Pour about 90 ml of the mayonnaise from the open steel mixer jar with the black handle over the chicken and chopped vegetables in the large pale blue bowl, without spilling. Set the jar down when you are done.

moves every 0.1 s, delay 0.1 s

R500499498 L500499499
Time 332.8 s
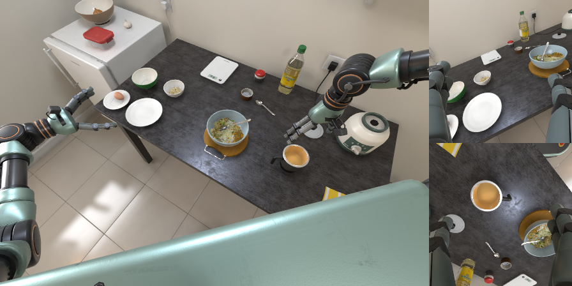C560 R579627337500600500403500477126t500425646i512574647m488574647e623518293 L403626362573520566559531426126t500575645i512426647m488426647e399606254

R501501500500502501500
R501506503500506503500
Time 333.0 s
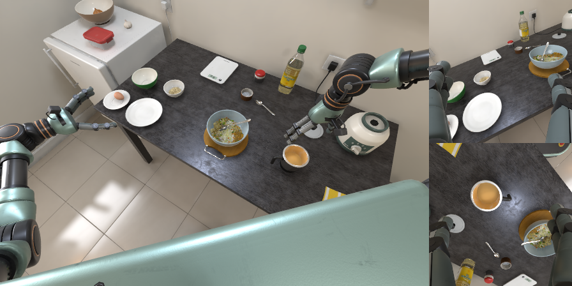C560 R579627337500600500403500477126t500425646i512574647m488574647e623518293 L403626362573520566559531426126t500575645i512426647m488426647e399606254

R502510507500511505500
R503513509500514506500
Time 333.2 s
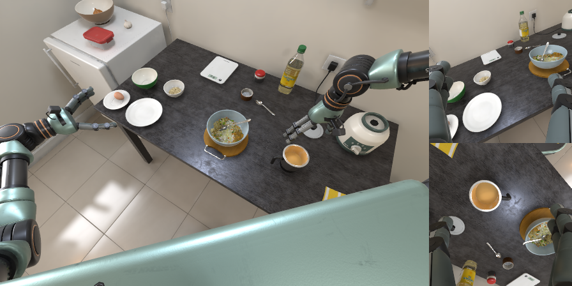C560 R579629338497600500402497483126t500425646i512574647m488574647e623519294 L403626362573520566559531426126t500575645i512426647m488426647e399606254

R503515509500516507500
R503516509500517507500
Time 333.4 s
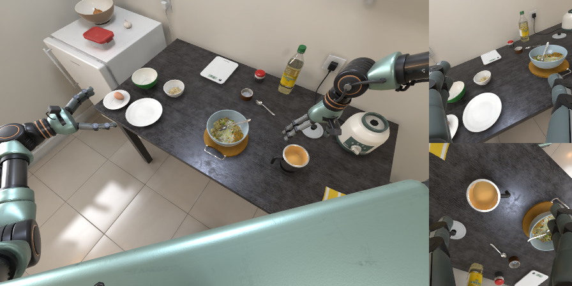C560 R580632340493600500400493494126t500425646i512574647m488574647e622520295 L403626362572520566559531426126t500575645i512426647m488426647e399606254

R503516508500517507500
R503515508500518507500
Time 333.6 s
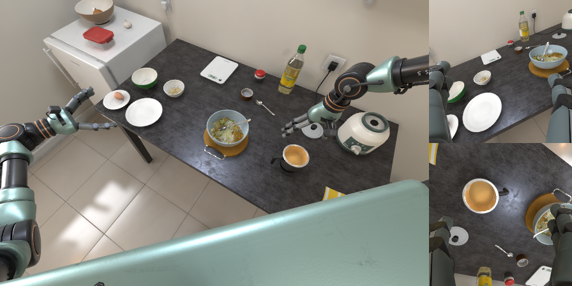C560 R580636343487599501401487506126t500425646i512574647m488574647e622521296 L403626362572520566559531426126t500575645i512426647m488426647e399606254

R503515507500519508500
R503514505500518508500
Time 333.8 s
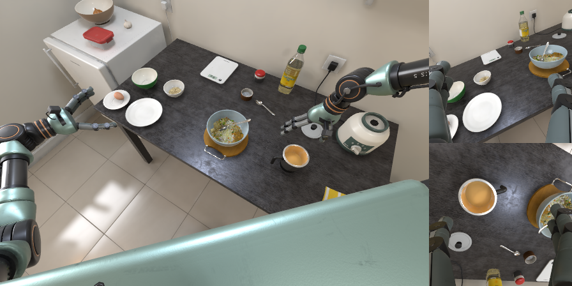C560 R581639345482598503404482520126t500425646i512574647m488574647e622523298 L403626362572520566559531426126t500575645i512426647m488426647e399606254

R502514504500518507500
R502514503500518507500
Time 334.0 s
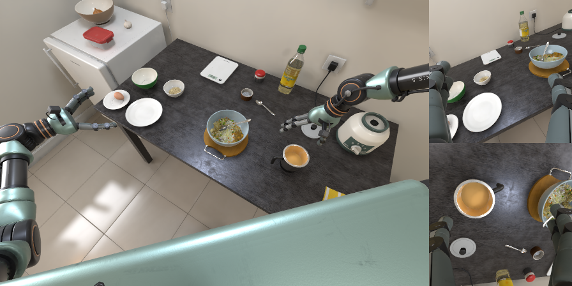C560 R581643346477597505408477532126t500425646i512574647m488574647e622525298 L403626362572520566559531426126t500575645i512426647m488426647e399606254

R502513503500518507500
R501512501500518507500
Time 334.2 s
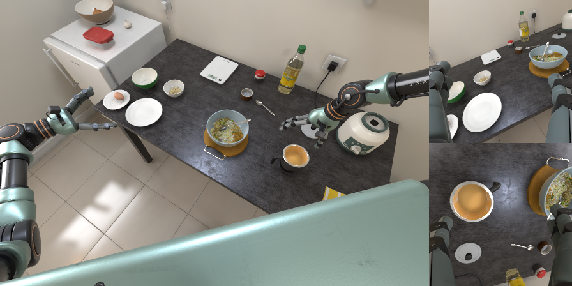C560 R581646347473596508415472544126t500425646i512574647m488574647e622527299 L403626362572520566559531426126t500575645i512426647m488426647e399606254

R501510501500518507500
R502510500500518507500
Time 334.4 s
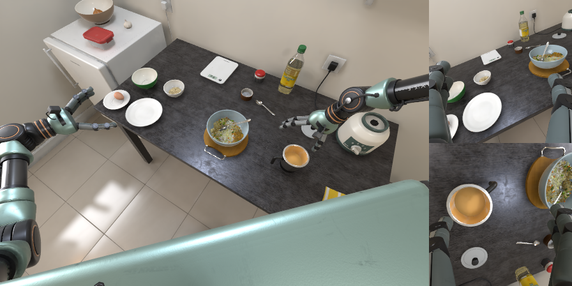C560 R581649348470595512423468555126t500425646i512574647m488574647e623529299 L403626362572520566559531426126t500575645i512426647m488426647e399606254

R502510499500518507500
R502509498500518507500
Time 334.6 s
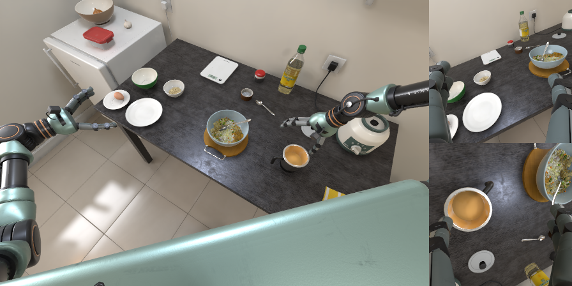C560 R582651348467593516432465565126t500425646i512574647m488574647e624531299 L403626362572520566559531426126t500575645i512426647m488426647e399606254

R502508498500518507500
R502507498500518507500
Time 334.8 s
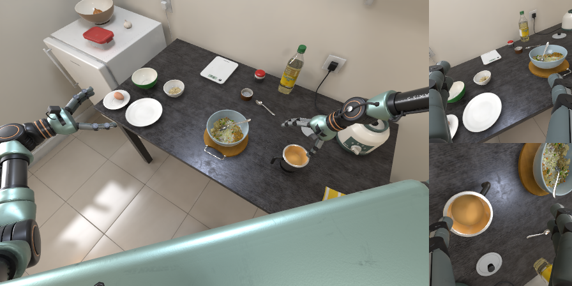C560 R582653348464591520444462573126t500425646i512574647m488574647e625533298 L403626362572520566559531426126t500575645i512426647m488426647e399606254

R502507497500518507500
R503506496500518507500
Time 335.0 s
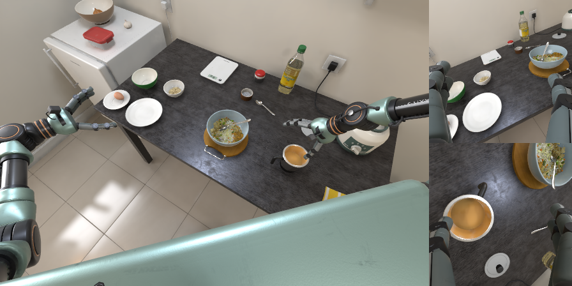C560 R583655348463589525456459580126t500425646i512574647m488574647e626535296 L403626362572520566559531426126t500575645i512426647m488426647e399606254

R503505496500518507500
R504505496501518507500
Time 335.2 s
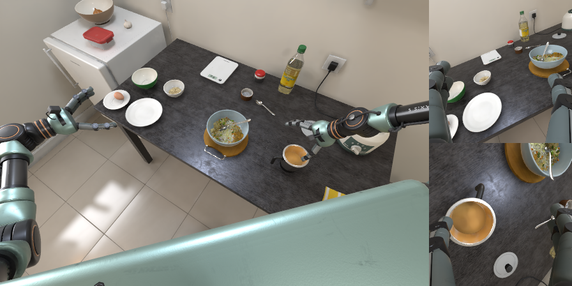C560 R583657348462587530469457585126t500425646i512574647m488574647e627537295 L403626362572520566559531426126t500575645i512426647m488426647e399606254

R504504496501516506500
R503502496500512504500
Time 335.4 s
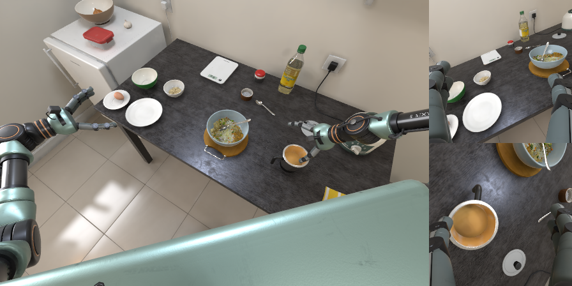C560 R584658348462585535482456588126t500425646i512574647m488574647e629540292 L403626362573520566559531426126t500575645i512426647m488426647e399606254

R501500497500508503500
R501500497500507502500
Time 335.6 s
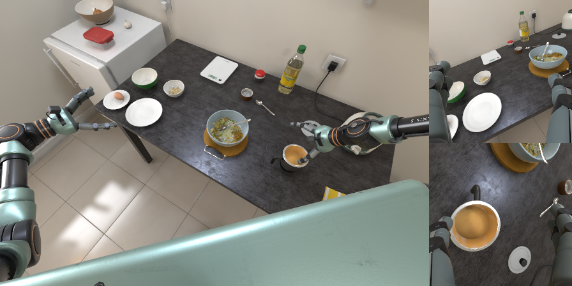C560 R584659348462584538490456589126t500425646i512574647m488574647e630541291 L403626362572520566559531426126t500575645i512426647m488426647e398606254

R502500496500508502500
R504501495500511503500e507509487
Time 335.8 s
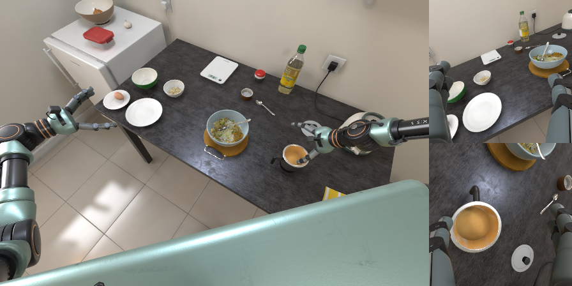C560 R585659347463584540496455589126t500425646i512574647m488574647e631542289 L403626362572520566559531426126t500575645i512426647m488426647e399606254

R505502494501515505500e510514479
R506502493501520507500e511518474
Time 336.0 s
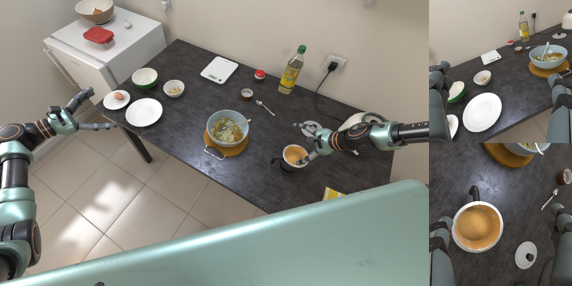C560 R586660347464583543503455589126t500425646i512574647m488574647e632543288 L403626362573520566559531426126t500575645i512426647m488426647e399606254

R506501492501520507500e510517475
R505501493501519506500e508517475 L500499498
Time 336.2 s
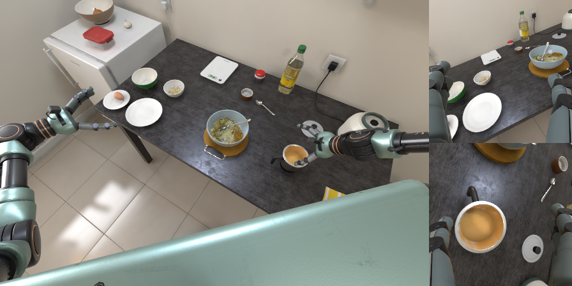C560 R587660346467581549520456587126t500425646i512574647m488574647e634547282 L403626362573520566559531426126t500575645i512426647m488426647e399606254

R504502493500518505500e505513482
R504502493500518505500e502506492
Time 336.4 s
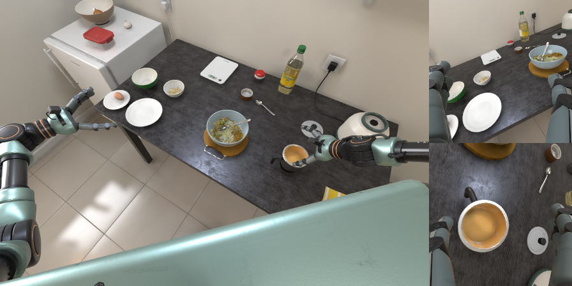C560 R588661345470579553533456584126t500425646i512574647m488574647e636551277 L403626362572520566559531426126t500575645i512426647m488426647e398606254

R504501493500519505500e501502497
R504499493501519506500e503508487
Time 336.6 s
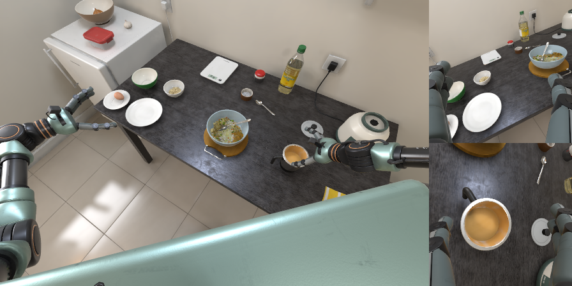C560 R589662344475578557546458578126t500425646i512574647m488574647e636552275 L403626362572520566559531426126t500575645i512426647m488426647e399606254

R504499492501519506500e504516475
R503499491500519506500e503522469
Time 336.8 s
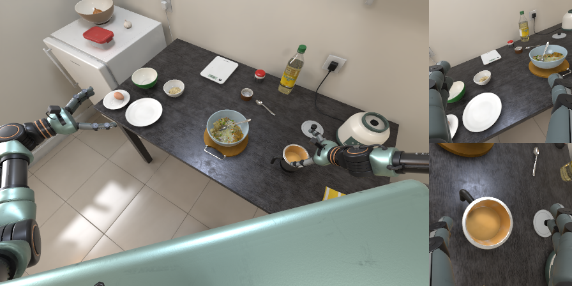C560 R590662342480577560558460571126t500425646i512574647m488574647e637554272 L403626362573520566559531426126t500575645i512426647m488426647e399606254

R502500492500518506500e501524470
R501500493500518506500e499525471
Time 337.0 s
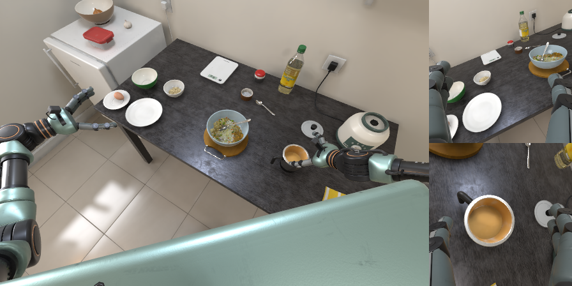C560 R591662341485577563569463562126t500425646i512574647m488574647e638558266 L403626362573520566559531426126t500575645i512426647m488426647e399606254

R500500494500518506500e497525472
R499499494500518506500e494526473
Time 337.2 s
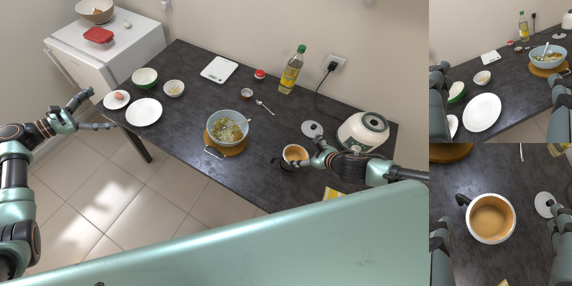C560 R591662340490576564578466552126t500425646i512574647m488574647e637563260 L403626362572520566559531426126t500575645i512426647m488426647e398606254

R498499494500518506500e492528473
R498499495500518506500e489529475
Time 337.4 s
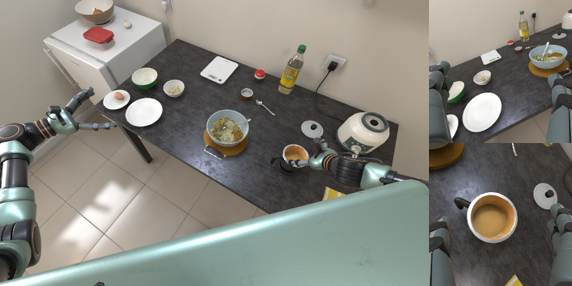C560 R591662339495576565586470541126t500425646i512574647m488574647e636569254 L403626362572520566559531426126t500575645i512426647m488426647e399606254

R498500496500519507500e487531476
R497500497501519507500e484532478
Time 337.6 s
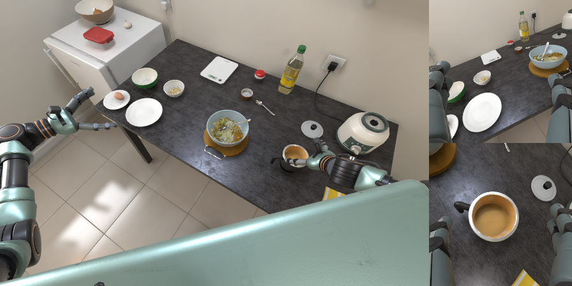C560 R591663338500576565592474529126t500425646i512574647m488574647e634575249 L403626362572520566559531426126t500575645i512426647m488426647e399606254

R496500498500518506500
R496501500500518506500
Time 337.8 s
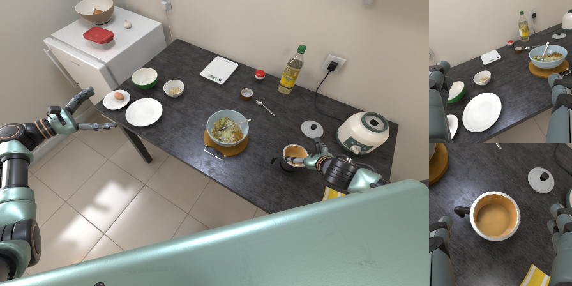C560 R590663338506576565596479516126t500425646i512574647m488574647e631581244 L403626363573520566559531426126t500575645i512426647m488426647e399606254

R496501500500518507500
R497502501500518507500
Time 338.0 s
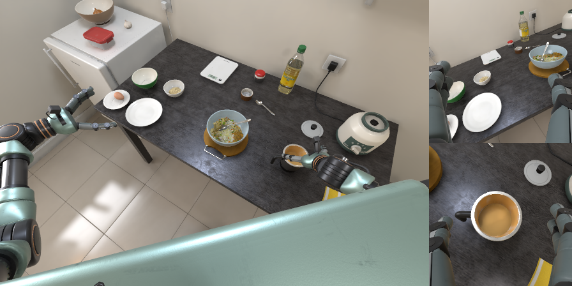C560 R589663338511576564599484503126t500425646i512574647m488574647e627588241 L403626362572520566559531426126t500575645i512426647m488426647e399606254

R497503502500518506500
R497504502500519505500
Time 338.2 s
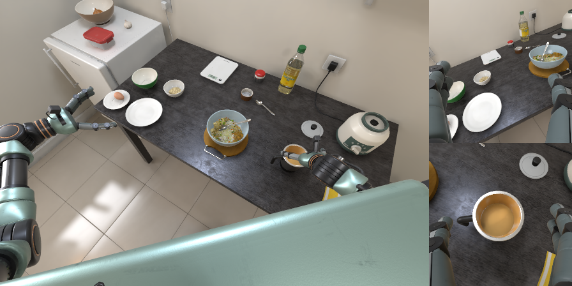C560 R589664338515577562599489490126t500425646i512574647m488574647e622594238 L403626363572520566559531426126t500575645i512426647m488426647e399606254

R497505502500519506500
R498506503499519506500
